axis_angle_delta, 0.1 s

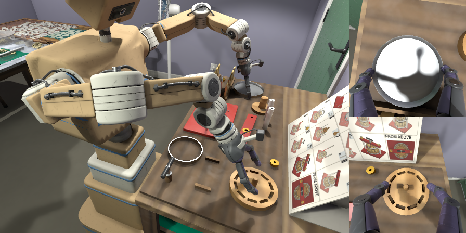R 597 -164 903, 64 -2 -77, -2 -100 0, 85, tips 0 -50 147, 0 51 147. L 531 442 847, 33 5 -94, 16 -99 0, 126, tips 0 80 142, 0 -81 142. Base. Camera 516 -590 1394, -29 74 -61, 93 36 0

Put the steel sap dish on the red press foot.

right position: 0.0 0.0 0.0; rotation: 0.96 -0.27 0.04 0.1; gripper: 7.6; thumb: 0.0 0.4 0.0; index: 0.0 -0.5 0.0
left position: 0.1 0.0 3.8; rotation: 0.30 -0.70 0.65 0.4; thumb: 0.0 -2.2 0.7; index: 0.0 3.5 0.9
base: 0.0 0.0 0.0
